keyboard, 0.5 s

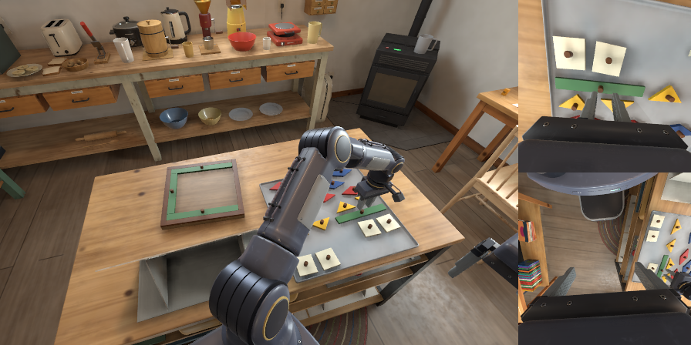R 355 405 112, 0 100 0, -47 0 88, 110. L 384 732 541, -1 100 0, -94 -1 -33, 27. Base. Head 62 46. Camera 803, 0 72 69, 100 0 0

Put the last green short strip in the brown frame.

L> d5 f12 s1 e1
